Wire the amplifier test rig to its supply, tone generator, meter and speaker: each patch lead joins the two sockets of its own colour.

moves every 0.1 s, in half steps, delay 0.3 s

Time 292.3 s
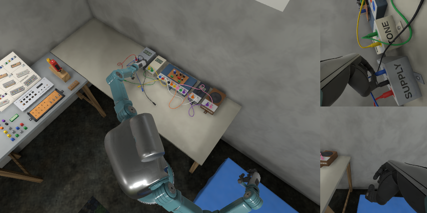C563 R614814300476586544588500547009t517530607i518564608m506543574e552812236 L445854544481544588404510474000t516458606i518443609m506455563e414783447

Lt505478483i505523481m500500501
L502502499t503490493i503512490m500501505
Lt502505498i500498496m500501509
Lt501511501i499492498m500501509
Lt502512502i499491500m500500505
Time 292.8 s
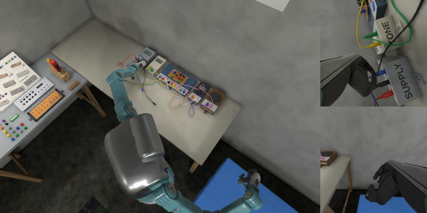C563 R614814300476586544588500547009t517530607i518564608m506543574e552812236 L445854544481543588404510475000t516459607i518444610m506455563e415783448

Lt501509501m500500502
Lt500503500i500498501m500500502
Lt500500499
L500496500i500501500
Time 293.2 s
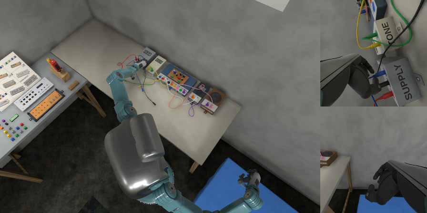C563 R614814300476586544588500547009t517530607i518564608m506543574e552812236 L446854543481544588404510475010t518471607i518436608m506456573e415783447

L502490496t500499500
L504484486
L506484473
L507486462
L509490455
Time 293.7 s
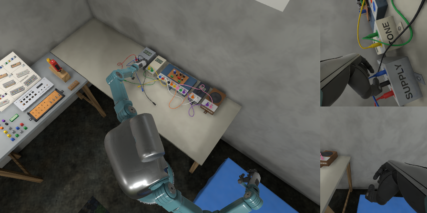C563 R614814300476586544588500547009t517530607i518564608m506543574e552812236 L446853543481543588404510475010t518471606i518436608m506457574e414782447

L508494464
L504498483
hold
L500502500
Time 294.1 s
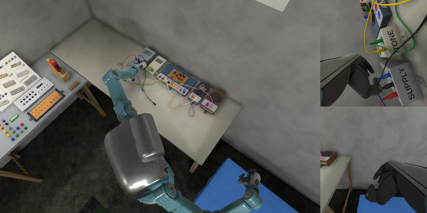C563 R614814300476586544588500547009t517530607i518564608m506543574e552812236 L447850536481543588404510475009t518470607i518436608m506457574e409776446

hold
L502482499
L500450500e468474485
L498420501e462460478
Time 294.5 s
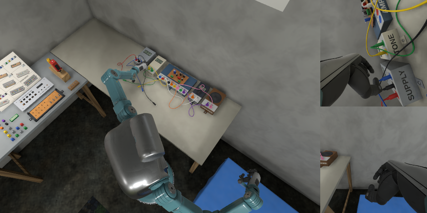C563 R614814300476586544588500547009t517530607i518564608m506543574e552812236 L447850534481543588404510475009t518470607i518436608m506457574e408775445

L498404501e457456472
L500420500e469460477
L503458500
hold
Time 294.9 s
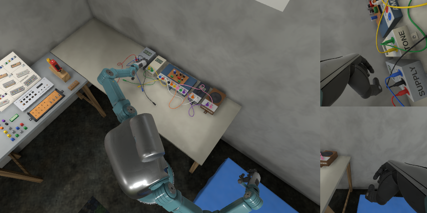C563 R614814300476586544588500547009t517530607i518564608m506543574e552812236 L447838534481544588404510474009t518470607i518436608m506457574e403771443

hold
hold
hold
L500500500
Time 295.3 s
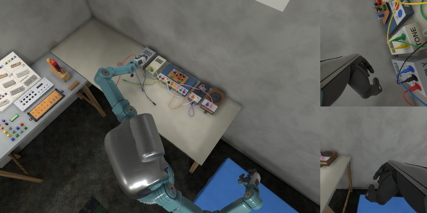C563 R614814300476586544588500547009t517530607i518564608m506543574e552812236 L448830534481544588404510475009t518470607i518436608m506457574e400766440

L503500500500502500500
L511500501497504500500
L525502502496506501500
L542504503494510500500
L555506502493514501500
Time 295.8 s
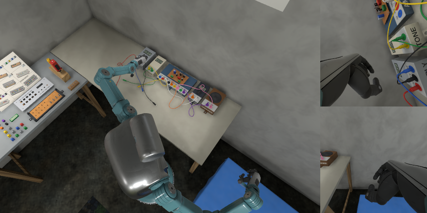C563 R614814300476586544588500547009t517530607i518564608m506543574e552812236 L449830534483544588403510476009t518470607i518436608m506457574e400766440

L565508502492518499500
L574510499490520501500
L581514496486520502500
L587518490483522502500
